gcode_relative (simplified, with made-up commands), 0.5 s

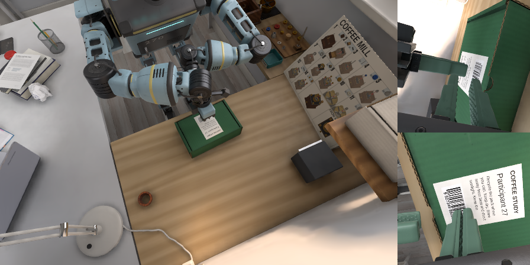R 575 -7 101, 0 0 -100, 100 5 0, 1. L 514 3 110, 94 -20 -27, -28 -3 -96, 16. Base. Camera 934 -140 816, -39 11 -91, 41 91 -6

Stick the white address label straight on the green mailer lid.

T1 G91 G1 X26.8 Y-83.4 Z78.4 A-0.1 B-0.2 C-7.5 S70.2
T2 G91 G1 X-1.8 Y-0.7 Z43.9 A-1.7 B18.8 C-0.3 S50.2
